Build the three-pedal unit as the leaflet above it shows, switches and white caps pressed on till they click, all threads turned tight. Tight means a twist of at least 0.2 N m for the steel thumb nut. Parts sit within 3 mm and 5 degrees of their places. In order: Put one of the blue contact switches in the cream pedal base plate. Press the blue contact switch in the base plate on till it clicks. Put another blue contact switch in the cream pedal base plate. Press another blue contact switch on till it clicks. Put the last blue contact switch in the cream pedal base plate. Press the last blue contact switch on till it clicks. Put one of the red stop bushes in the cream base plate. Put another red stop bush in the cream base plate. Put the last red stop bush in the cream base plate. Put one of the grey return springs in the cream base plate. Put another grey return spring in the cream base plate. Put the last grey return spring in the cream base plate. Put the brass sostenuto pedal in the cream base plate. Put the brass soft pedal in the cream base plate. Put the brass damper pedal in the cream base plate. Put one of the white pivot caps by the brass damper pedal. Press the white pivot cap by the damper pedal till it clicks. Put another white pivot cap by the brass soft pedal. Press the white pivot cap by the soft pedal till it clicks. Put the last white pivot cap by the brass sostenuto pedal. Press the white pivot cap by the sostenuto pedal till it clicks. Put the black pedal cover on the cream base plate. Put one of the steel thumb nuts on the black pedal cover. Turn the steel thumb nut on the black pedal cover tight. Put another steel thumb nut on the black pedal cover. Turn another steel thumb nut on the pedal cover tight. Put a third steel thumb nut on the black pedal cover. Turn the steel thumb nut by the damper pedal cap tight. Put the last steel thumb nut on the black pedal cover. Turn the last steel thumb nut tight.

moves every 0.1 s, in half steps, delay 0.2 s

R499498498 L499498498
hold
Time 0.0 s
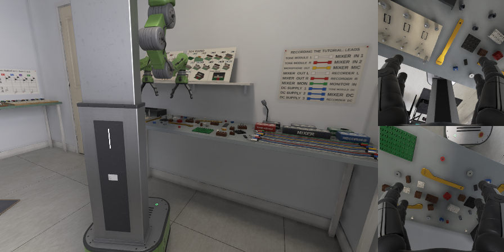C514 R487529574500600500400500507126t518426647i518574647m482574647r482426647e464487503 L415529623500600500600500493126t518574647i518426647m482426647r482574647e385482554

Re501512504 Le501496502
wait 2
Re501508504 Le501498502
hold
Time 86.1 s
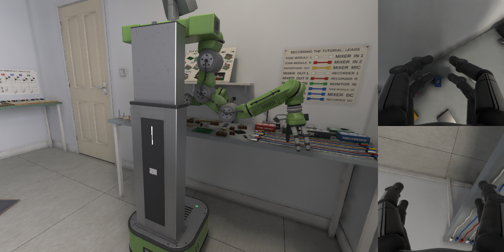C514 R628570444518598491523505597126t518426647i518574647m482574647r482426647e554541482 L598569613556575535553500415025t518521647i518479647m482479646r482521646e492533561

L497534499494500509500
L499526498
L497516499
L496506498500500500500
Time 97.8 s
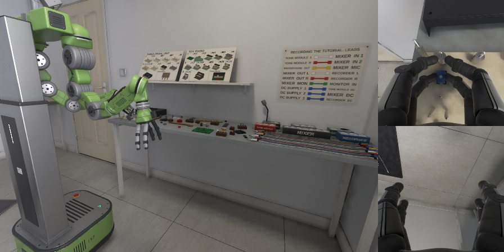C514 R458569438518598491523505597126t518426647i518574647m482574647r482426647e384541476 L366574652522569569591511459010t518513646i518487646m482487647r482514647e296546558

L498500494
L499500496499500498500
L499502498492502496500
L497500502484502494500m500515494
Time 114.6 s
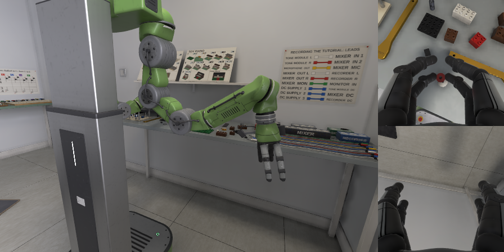C514 R570570383518598491523505597126t518426647i518574647m482574647r482426647e496541421 L452565588505582557600500492013t518514646i518485647m482485647r482515647e402544500

L413490557500504500500
L411490558500504500500m500504499
L412490560501504502500
L413492557501504502500
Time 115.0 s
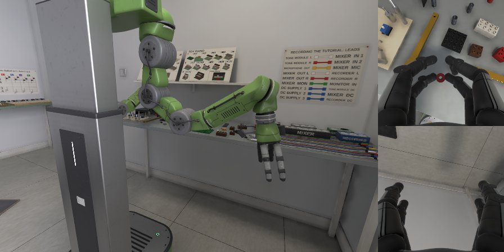C514 R570569383518598491523505597126t518426647i518574647m482574647r482426647e496541421 L433563601507582556599499488013t518514646i518485647m482485646r482515647e396544504

L413492557500504500500
L413490557502504499500r500496499
L413490557502504499500
L415494553501504502500
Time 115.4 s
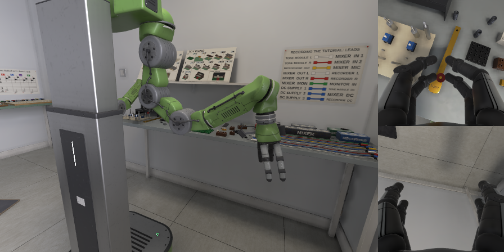C514 R570570383518598491523505597126t518426647i518574647m482574647r482426647e496541421 L415561614509582556599500485013t518514646i518485647m482485646r482515647e391542510

L423502550501504502500m500504500
L436516541
L458532526502502499500
L478542510
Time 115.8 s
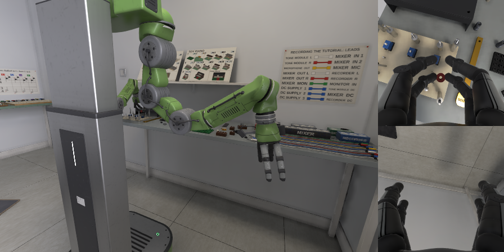C514 R570569383518598491523505597126t518426647i518574647m482574647r482426647e496541421 L398561626510582556598500482013t518514646i518485647m482485647r482515647e385539519

L492540503r500495498
L497532499m500504498
L499524498
L499514498
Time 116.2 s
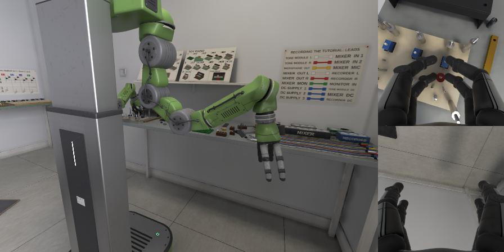C514 R570569383518598491523505597126t518426647i518574647m482574647r482426647e496541421 L394570628511582556598500481013t518514646i518485647m482485647r482515647e383540520

hold
Lm500505498
hold
L499500498
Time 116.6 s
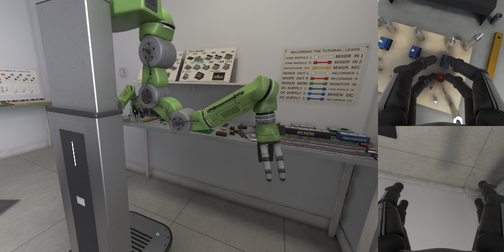C514 R570569383518598491523505597126t518426647i518574647m482574647r482426647e496541421 L394572628511582556598500481013t518514646i518485647m482485647r482514647e383541519

hold
hold
L501500497
hold
L499502498
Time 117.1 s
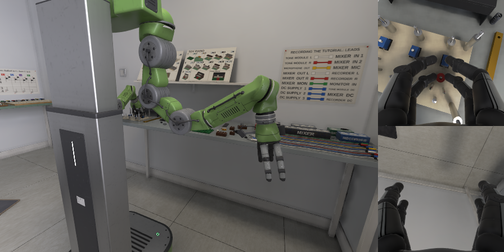C514 R570569383518598491523505597126t518426647i518574647m482574647r482426647e496541421 L394573628511582557598500481013t518514646i518485647m482485647r482515647e383542519

L497504499
L497506499
L500506500
L499506498
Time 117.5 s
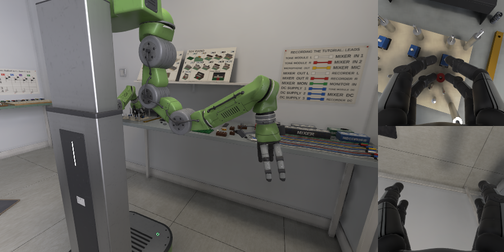C514 R570569383518598491523505597126t518426647i518574647m482574647r482426647e496541421 L395573628511582557598500481013t518514646i518485647m482485647r482515647e383542518

L499506498
L497508499
L499506498
L499502498
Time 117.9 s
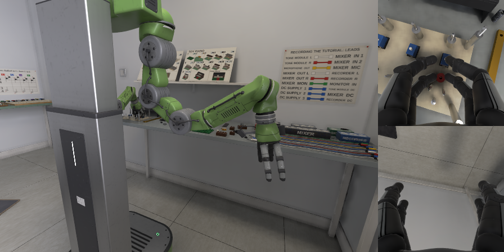C514 R570569383518598491523505597126t518426647i518574647m482574647r482426647e496541421 L395575628511582556598500481013t518514646i518485647m482485647r482515647e383542518

hold
hold
Lt500505500i500495500m500499499r500501499
Lt500506500m500498499r500502499
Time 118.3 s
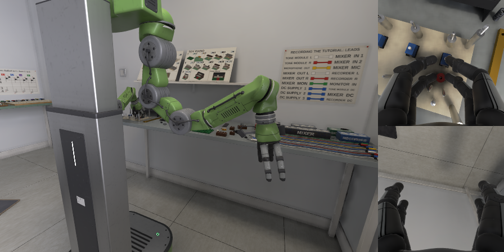C514 R570569383518598491523505597126t518426647i518574647m482574647r482426647e496541421 L395576628511582557598500481013t518514646i518485647m482485647r482515647e383542518

Lm500497499r500503499
Lm500497499r500503499
L497496499i500499500m500497501r500503501
L497490499
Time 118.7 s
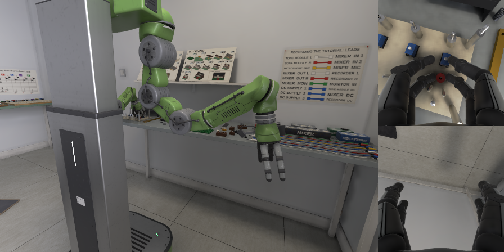C514 R570569383518598491523505597126t518426647i518574647m482574647r482426647e496541421 L395576628511582557598500481022t518520646i518481647m482484646r482516646e383542518

L499484498m500498501r500502501
L499478498
L499476498
L499474498
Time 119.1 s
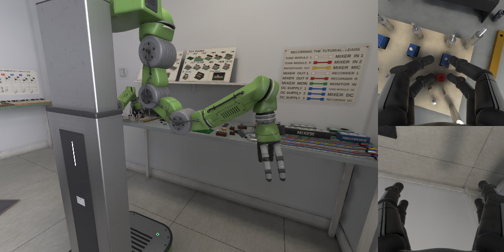C514 R570569383518598491523505597126t518426647i518574647m482574647r482426647e496541421 L395574628511582557598500481024t518520646i518480647m482480646r482520647e383542518

L497466499
L498446501
L498430501
L499426498
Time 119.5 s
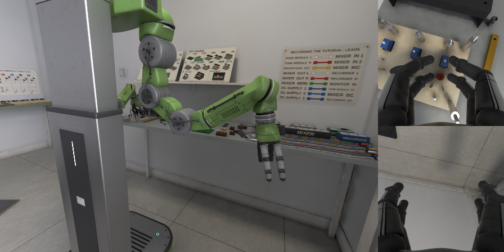C514 R570569383518598491523505597126t518426647i518574647m482574647r482426647e496541421 L395568628511582557598500481024t518520646i518480647m482480646r482520647e383540519

L499436498
L499456498
L500474500
hold
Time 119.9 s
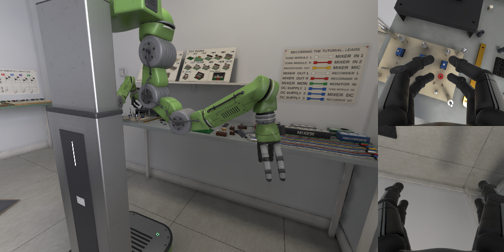C514 R570569383518598491523505597126t518426647i518574647m482574647r482426647e496541421 L395554628511582557598500481024t518520646i518480647m482480646r482520647e383536523

hold
hold
hold
B503500500
